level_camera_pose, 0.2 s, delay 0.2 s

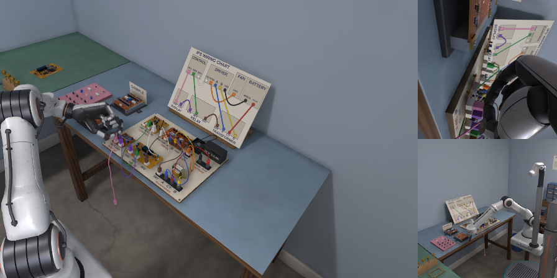R -288 842 915, 74 43 -52, 61 -10 78, 0, tips 23 63 153, 28 77 155, 9 61 97, -14 57 87, -30 57 78. Base. Camera 1719, 7 66 74, 99 -11 0
R428711479574543448561490578000t500500500i500500500m500500500r500500500l500500500 B500500500

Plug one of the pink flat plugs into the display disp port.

R428714478574541447562488578000t504517491i501482490m500501495r500501495l500501496
